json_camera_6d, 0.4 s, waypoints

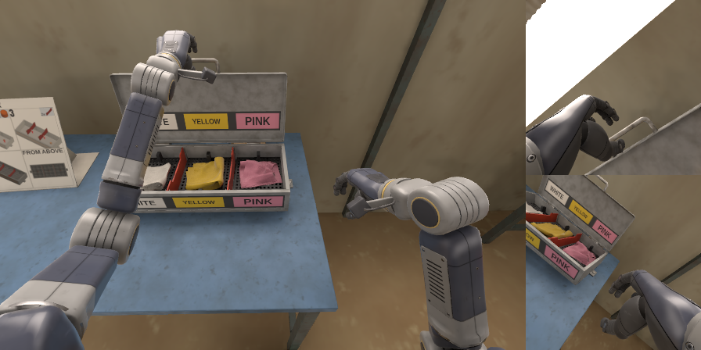R 194 64 549, -10 56 82, -17 -83 54, 46, tips 15 16 124, 24 77 125, 6 78 125, -10 40 66, -22 39 60. L -198 -324 650, 1 -16 99, -1 99 16, 34, tips 15 -23 125, 24 -71 126, 6 -71 125, -10 -41 66, -22 -39 59. Base. Head 0 45. Camera 616, 0 -70 -71
{"right": {"position": [0.194, 0.064, 0.549], "rotation": [-0.980, 0.084, -0.180, -0.170, -0.826, 0.538], "gripper": 0.046, "thumb": [0.015, 0.016, 0.124], "index": [0.024, 0.077, 0.125], "middle": [0.006, 0.078, 0.125], "ring": [-0.010, 0.040, 0.066], "little": [-0.022, 0.039, 0.060]}, "left": {"position": [-0.198, -0.324, 0.650], "rotation": [1.000, 0.009, -0.006, -0.008, 0.987, 0.162], "gripper": 0.034, "thumb": [0.015, -0.023, 0.125], "index": [0.024, -0.071, 0.126], "middle": [0.006, -0.071, 0.125], "ring": [-0.010, -0.041, 0.066], "little": [-0.022, -0.039, 0.059]}, "base": [0.000, 0.000, 0.000], "head": [-0.002, 0.786]}

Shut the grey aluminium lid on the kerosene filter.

{"right": {"position": [0.208, 0.074, 0.537], "rotation": [-0.979, 0.087, -0.184, -0.173, -0.831, 0.528], "gripper": 0.046, "thumb": [0.015, 0.017, 0.124], "index": [0.024, 0.078, 0.126], "middle": [0.006, 0.078, 0.125], "ring": [-0.010, 0.040, 0.066], "little": [-0.022, 0.039, 0.060]}, "left": {"position": [-0.196, -0.336, 0.657], "rotation": [1.000, -0.008, 0.012, 0.006, 0.984, 0.179], "gripper": 0.034, "thumb": [0.015, -0.023, 0.125], "index": [0.024, -0.071, 0.126], "middle": [0.006, -0.071, 0.125], "ring": [-0.010, -0.041, 0.066], "little": [-0.021, -0.040, 0.058]}, "base": [0.000, 0.000, 0.000], "head": [-0.003, 0.786]}
